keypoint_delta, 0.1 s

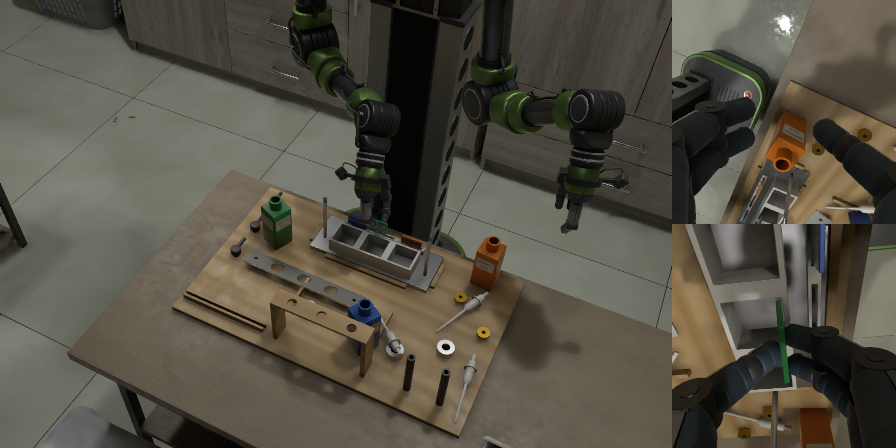R 105 1188 1120, 18 98 -11, 46 1 89, 0, tips 0 -9 145, 12 8 146, -12 8 146. L 467 1045 1005, 2 99 14, -16 14 -98, 40, tips 0 29 145, 12 -28 147, -12 -28 147. Base. Camera 1298, 1 73 68, 100 -1 0

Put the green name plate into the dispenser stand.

R520525523503499506499499498t500506498i500496498m500496498 L500500500499501496501499504t500500500i500500500m500500500 B500500500
